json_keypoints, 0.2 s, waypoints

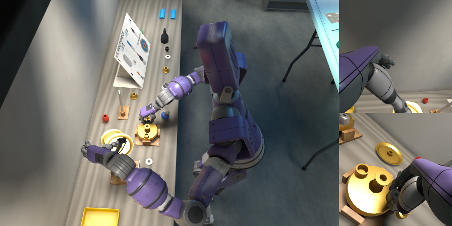R 391 -159 73, -1 0 -100, 99 15 -1, 19, tips 14 28 124, 24 62 126, 6 62 125, -10 40 63. L 517 230 475, 7 -76 -64, -100 -9 0, 96, tips 15 12 123, 21 -106 124, 4 -106 125, -13 -107 122. Base. Camera 234 832 1522, 2 -59 -81, -100 -6 2
{"right": {"points": [392.2, -159.8, 193.0, 371.7, -162.1, 73.2, 410.4, -156.4, 72.9], "thumb": [13.5, 27.9, 124.3], "index": [24.2, 61.7, 125.9], "middle": [6.2, 62.2, 125.2], "ring": [-9.8, 40.3, 63.1]}, "left": {"points": [509.2, 321.8, 552.2, 459.4, 225.2, 475.0, 574.9, 235.4, 474.8], "thumb": [15.1, 12.0, 123.1], "index": [21.1, -105.7, 124.2], "middle": [4.0, -106.2, 125.3], "ring": [-12.5, -106.9, 121.5]}, "base": [0.0, 0.0, 0.000]}

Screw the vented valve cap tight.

{"right": {"points": [391.2, -160.5, 193.0, 380.0, -155.6, 73.1, 402.1, -164.8, 73.0], "thumb": [16.6, 42.9, 120.5], "index": [22.4, 53.3, 123.8], "middle": [5.5, 55.4, 122.6], "ring": [-9.8, 40.3, 61.4]}, "left": {"points": [509.4, 322.0, 552.2, 459.7, 225.4, 475.0, 575.2, 235.7, 474.8]}}
